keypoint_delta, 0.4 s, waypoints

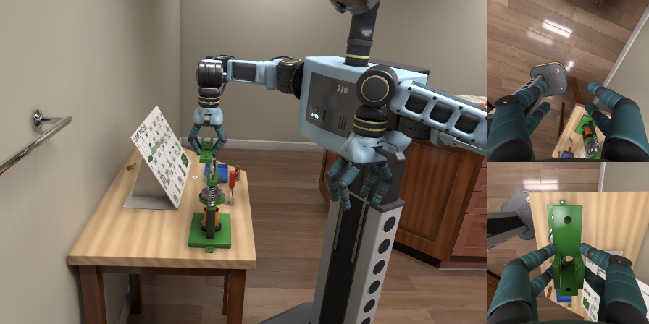R -81 409 1051, -1 100 0, -100 -1 -4, 27, tips 18 -21 130, 19 22 130, -19 22 131, -19 -21 130. L 245 340 666, 1 100 0, -93 1 -37, 54, tips 18 35 131, 19 -35 131, -19 -36 131, -19 35 131. Base. Camera 1455, 2 39 92, 100 -6 0

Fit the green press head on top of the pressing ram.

R513500498485500500514500501t500525489i500459475m500459475r500539477 L500500500i500500500m500501500r500500500 B500500500
